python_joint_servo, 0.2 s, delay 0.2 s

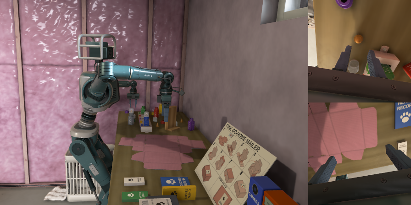R joints -27 122 26 95 118 -83 17, 433 -416 1081, 0 0 -100, 0 -100 0, 110. L joints 114 114 -114 107 -100 91 87, 251 567 911, 0 1 -100, 100 4 0, 37. Torso joints 394. Base. Camera 283 -1680 1424, 7 98 -21, 100 -6 4
right.servo_j([-0.465, 2.127, 0.447, 1.651, 2.058, -1.456, 0.302])
right.gripper.move(0.110)
left.servo_j([1.988, 1.989, -1.991, 1.871, -1.751, 1.581, 1.524])
left.gripper.move(0.037)
torso.move(0.394)
base.move(0.000, 0.000, 0.000)

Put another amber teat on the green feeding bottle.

right.servo_j([-0.466, 2.128, 0.447, 1.650, 2.058, -1.457, 0.302])
left.servo_j([1.992, 1.997, -2.073, 1.839, -1.765, 1.504, 1.500])
